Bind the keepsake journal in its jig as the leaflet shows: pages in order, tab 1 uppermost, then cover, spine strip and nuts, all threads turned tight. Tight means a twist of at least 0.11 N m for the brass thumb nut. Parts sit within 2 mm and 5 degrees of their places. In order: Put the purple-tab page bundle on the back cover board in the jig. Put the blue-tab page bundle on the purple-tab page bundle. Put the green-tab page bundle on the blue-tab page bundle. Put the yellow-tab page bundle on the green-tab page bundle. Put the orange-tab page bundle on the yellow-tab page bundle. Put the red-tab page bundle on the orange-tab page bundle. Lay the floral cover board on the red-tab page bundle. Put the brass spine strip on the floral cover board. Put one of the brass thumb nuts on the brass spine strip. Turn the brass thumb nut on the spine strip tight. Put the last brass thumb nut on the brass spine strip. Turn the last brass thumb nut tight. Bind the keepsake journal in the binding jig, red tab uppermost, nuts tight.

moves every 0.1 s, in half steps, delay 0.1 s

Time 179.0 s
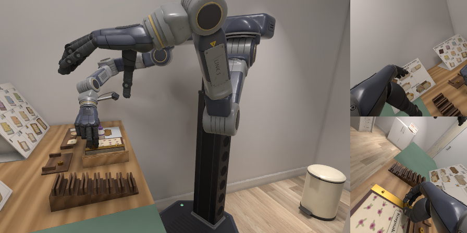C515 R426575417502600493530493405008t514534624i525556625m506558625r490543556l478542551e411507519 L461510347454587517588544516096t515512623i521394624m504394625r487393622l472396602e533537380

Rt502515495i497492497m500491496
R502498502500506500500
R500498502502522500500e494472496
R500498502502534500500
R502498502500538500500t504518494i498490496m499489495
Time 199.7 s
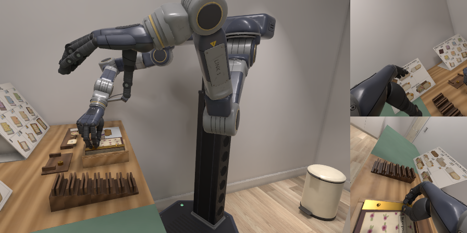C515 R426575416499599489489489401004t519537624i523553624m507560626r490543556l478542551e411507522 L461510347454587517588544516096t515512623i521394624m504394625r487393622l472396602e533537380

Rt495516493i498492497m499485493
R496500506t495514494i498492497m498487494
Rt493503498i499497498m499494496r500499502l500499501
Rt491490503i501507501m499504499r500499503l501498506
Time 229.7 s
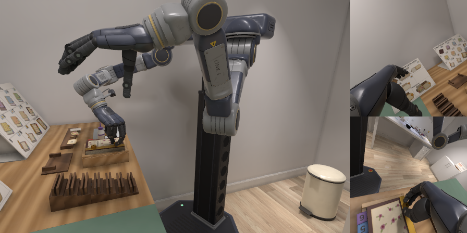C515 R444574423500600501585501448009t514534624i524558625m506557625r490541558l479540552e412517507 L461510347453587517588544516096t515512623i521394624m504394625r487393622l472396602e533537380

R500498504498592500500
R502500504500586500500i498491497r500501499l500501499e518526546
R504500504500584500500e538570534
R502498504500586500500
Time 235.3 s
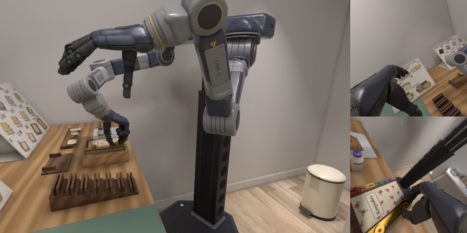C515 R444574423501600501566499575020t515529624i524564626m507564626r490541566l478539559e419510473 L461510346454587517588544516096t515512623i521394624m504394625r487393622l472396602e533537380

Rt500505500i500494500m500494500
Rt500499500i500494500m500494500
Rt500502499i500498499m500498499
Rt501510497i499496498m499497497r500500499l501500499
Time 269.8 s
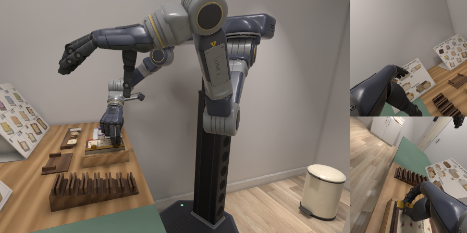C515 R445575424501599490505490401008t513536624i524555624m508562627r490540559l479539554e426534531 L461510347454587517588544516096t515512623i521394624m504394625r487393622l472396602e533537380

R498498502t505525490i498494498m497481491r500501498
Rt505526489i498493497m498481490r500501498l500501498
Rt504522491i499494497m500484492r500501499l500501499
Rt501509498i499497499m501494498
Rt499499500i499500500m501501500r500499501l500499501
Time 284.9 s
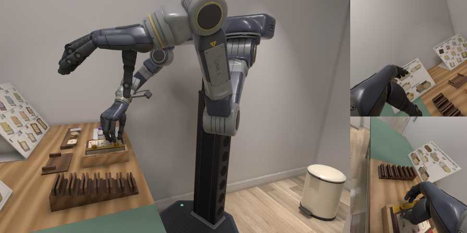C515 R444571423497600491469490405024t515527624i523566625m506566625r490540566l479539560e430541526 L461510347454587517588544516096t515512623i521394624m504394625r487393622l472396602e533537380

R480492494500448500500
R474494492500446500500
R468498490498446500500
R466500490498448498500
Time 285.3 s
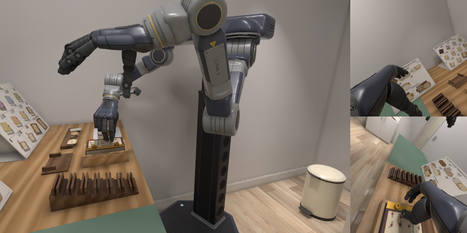C515 R439569422500600491508491401024t515527624i523566625m506566625r490540566l479539560e420526528 L461510347454587517588544516096t515512623i521394624m504394625r487393622l472396602e533537380

R466500490500448500500
R466498488500448500500
R468500488500446500500
R472504490500448500500
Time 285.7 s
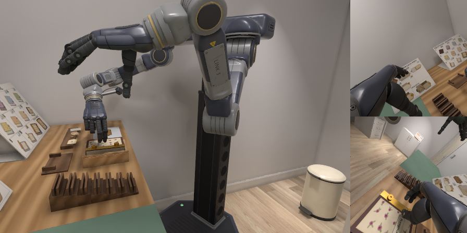C515 R432569419504600492545491411024t515527624i523566625m506566625r490540566l479539560e415520522 L461510347454587517588544516096t515512623i521394624m504394625r487393622l472396602e533537380

R478506492498452500500e493496444
R484510494498462500500e495496450
R490514496500472500500e496498460
R496516500500482500500
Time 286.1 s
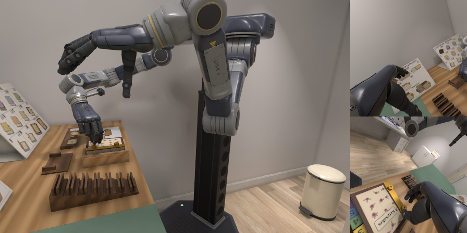C515 R426570417508599493571489431024t515527624i523566625m506566625r490540566l479539560e414520511 L461510347454587517588544516096t515512623i521394624m504394625r487393622l472396602e533537380

R498514500500492502500
R500512502
R502508502
R502504502500500500500
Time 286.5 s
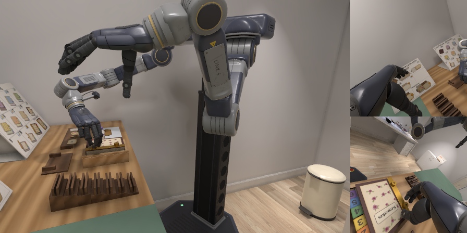C515 R425574416508599493579489439024t515527624i523566625m506566625r490540566l479539560e414521508 L461510347454587517588544516096t515512623i521394624m504394625r487393622l472396602e533538380

R502502502
hold
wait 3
Rt500503500i500496500m500498500
R504498500500502500500t500505500i500495500m500496500
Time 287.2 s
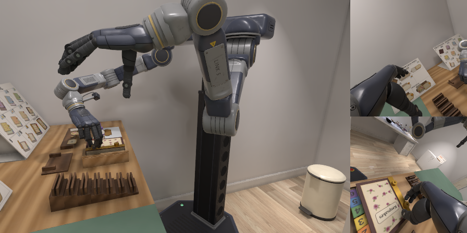C515 R425575417508599494579489439023t515528624i523566625m506566625r490540566l479539560e414521508 L461510347454587517588544516096t515512623i521394624m504394625r487393622l472396602e533538380

R504498500500516500500i500495500m500496500
R504500502500530500500t500505500i500495500m500496500
R502500504500538500500t500504500i500495500m500496500
R502498502500540500500t500499500i500494500m500496501e504500536
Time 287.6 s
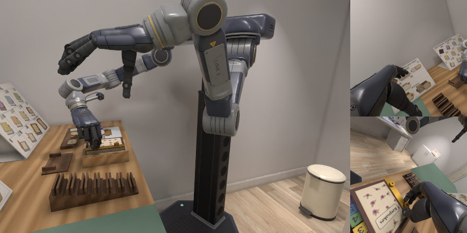C515 R426575416507599493568490428013t515532625i524560626m506561625r490540566l479539560e415522511 L461510347454587517588544516096t515512623i521394624m504394625r487393622l472396602e533538380

R502498502498538500500t500504499i500497499m500499500
R502498502498538500500t501515495i499493497m500495497r500500498l500500498
R502500502500538500500t503526490i498490495m500491494r500500497
R504498502500538500500t504527489i497488495m500489494l501500497e500488522
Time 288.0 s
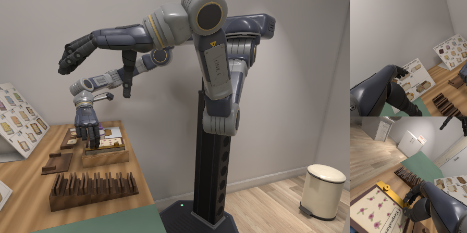C515 R426575416505599491544490411009t514534624i524558625m506560625r491540565l479539558e416522519 L461510347454587517588544516096t515512623i521394624m504394625r487393622l472396602e533537380

R504496500500540500500i497488495m499488494r500500497
R502496500500540500500t506522492i498490496m499489495r500500497l501500497
R502498500498538500500t507517494i498492497m499490496
R502498500498536500500t509519493r499500497l500500498
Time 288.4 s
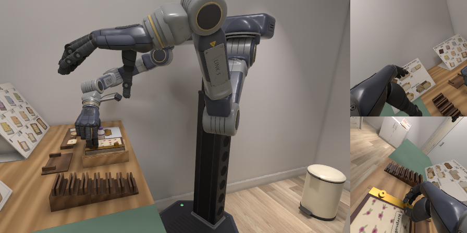C515 R426575417502600490516490402008t511536624i524556625m506561625r491540561l480539555e416520524 L461510347454587517588544516096t515512623i521394624m504394625r487393622l472396602e533537380

R502496500500524500500t509522492i498491497m500488495l500500498
Rt510524490i498490496m500487493r500501497
Rt510525490i497489496m499485493r500501498l500501498
R502498500r500501498
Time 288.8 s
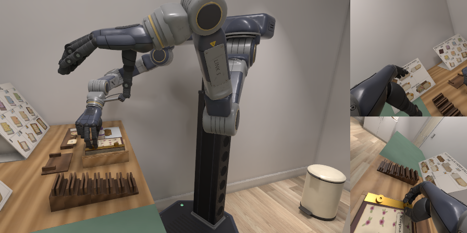C515 R426575416500599490503490401008t511535624i524556625m507561625r490541558l479539553e417521525 L461510347454587517588544516096t515512623i521394624m504394625r487393622l472396602e533537380

R502498500500504500500t511525489r499501499
R502498502500516500500
R502498502500530500500t511526489m500486493r500501499l500501499
R500498500500538500500t505524490r500501499e516534496
R500498500500540500500
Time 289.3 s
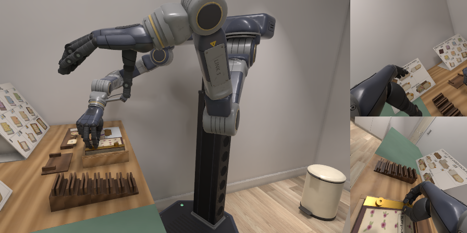C515 R426575417500600490495490401006t517537623i523555625m505561625r490541557l479540552e418525525 L461510347454587517588544516096t515512623i521394624m504394625r487393622l472396602e533537380

R500498502500540500500t504524490m500483492r500501499l500501500
R498500504500538500500t496517492i499493496m500487494
R500502506500522500500i499490496
Rt494511495
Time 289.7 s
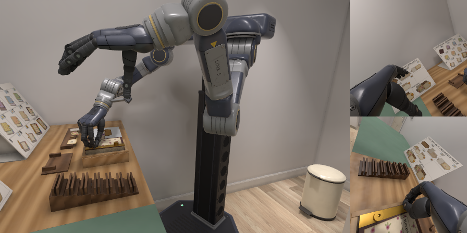C515 R426575415497599490463489408000t524549619i523554624m507558624r490543556l478542551e423534523 L461510346454587517588544516096t515512623i521394624m504394625r487393622l472396602e533537380

R500500508502502502500m499489495
R500502508t494511495i497488495
Ri497487495m499488495
Rt495511495m499489495
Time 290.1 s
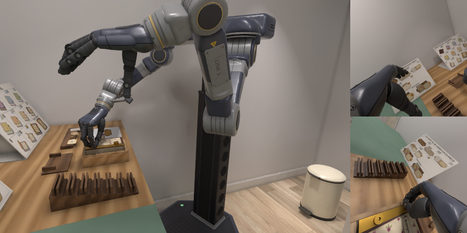C515 R426574415496599490460489409000t524550619i524557625m507558624r490543556l478542551e424535522 L461510346453587517588544516096t515512623i521394624m504394625r487393622l472396602e533537380

Rt494503499i498492497m499494497r500499502l500499501
Rt492488503i499502499m499503499r500498506l501499502
Rt491478505i500510500m500509501r500497507l501498507
Rt491477505i501510500m500510501r500499507l501498505
Rt490476504m500508501l500499503
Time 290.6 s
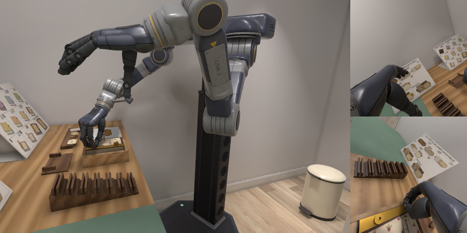C515 R426574415496599490460489409000t524548620i523559625m506560624r490541559l478541553e424535522 L461510346453587517588544516096t515512623i521394624m504394625r487393622l472396602e533537380

Rt492484502i500503500m500503500r500500502l500500502
Rt498496501r500500502l500500502
Rt501502500m500499500
Rt502504500l500500501
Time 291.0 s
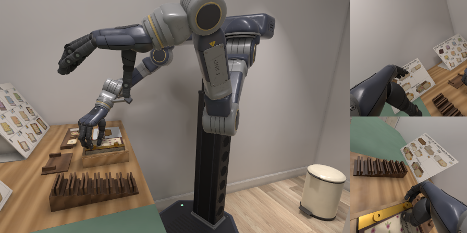C515 R426575416496599490460489409031t513522625i524568626m506569625r490540565l479539558e424535523 L461510347454587517588544516096t515512623i521394624m504394625r487393622l472396602e533537380

Rt502504499
Rt501502500
hold
Rt500496500i500504500m500504500
R502494500500498500500t500493500i500506500m500507500
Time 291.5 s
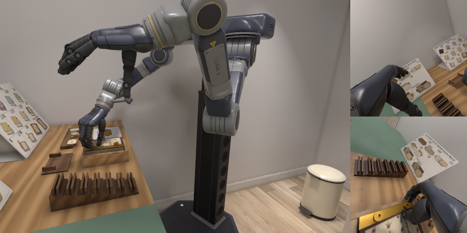C515 R426575416496599491460490409026t515526625i524568626m506568625r490540566l478539559e424535523 L461510347454587517588544516096t515512623i521394624m504394625r487393622l472396602e533537380

R502486500500496500500t500492500m500506500
R500476502496498502500t500496500
R500466502492504506500
R502452502486518510500e508512500
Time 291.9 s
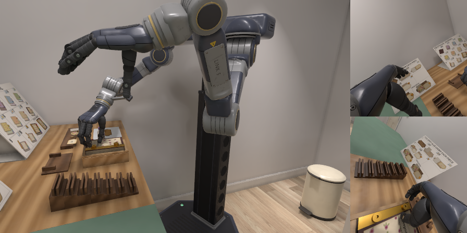C515 R426571416495599489461487409040t515519625i524574626m506574625r490540566l478539559e423534523 L461510347454587517588544516096t515512623i521394624m504394625r487393622l472396602e533537380

R508440502480528514500e518528494
R520432504474534518500e532544486
R532430504470536520500e536548472
R534438504474530518500
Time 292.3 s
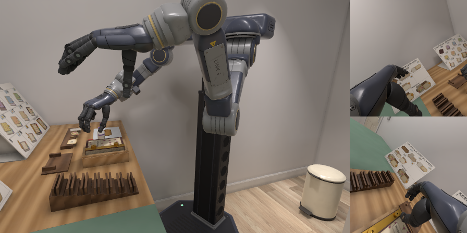C515 R428558416480595475445468423040t515519625i524574626m506574625r490540566l478539559e428539522 L461510347454587517588544516096t515512623i521394624m504394625r487393622l472396602e533537380

R528452504480524514500
R518474504488514508500
R510490502496506504500
R504496502
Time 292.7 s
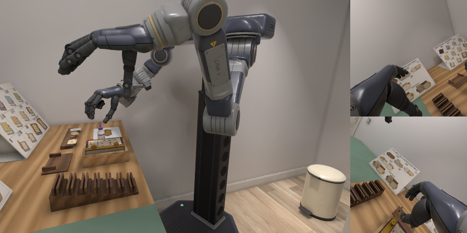C515 R432549416468589467438454437040t515519625i524574626m506574625r490540566l478539559e433546516 L461510346454587517588544516096t515512623i521394624m504394625r487393622l472396602e533537380

hold
hold
hold
hold
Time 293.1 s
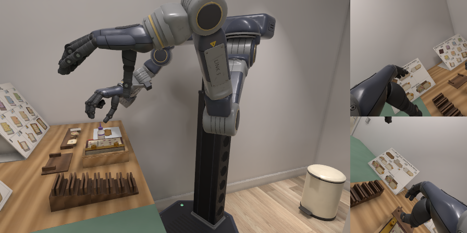C515 R432549416467589467438454437040t515519625i524574626m506574625r490540566l478539559e433546515 L461510347454587517588544516096t515512623i521394624m504394625r487393622l472396602e533537380

hold
hold
hold
hold
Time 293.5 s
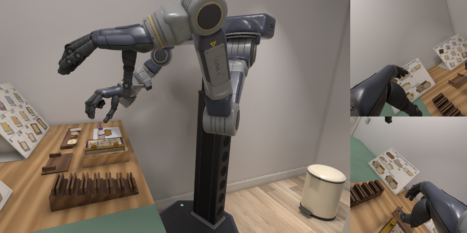C515 R432549416467589467438454437040t515519625i524574626m506574625r490540566l478539559e433546515 L461510347454587517588544516096t515512623i521394624m504394625r487393622l472396602e533537380

done
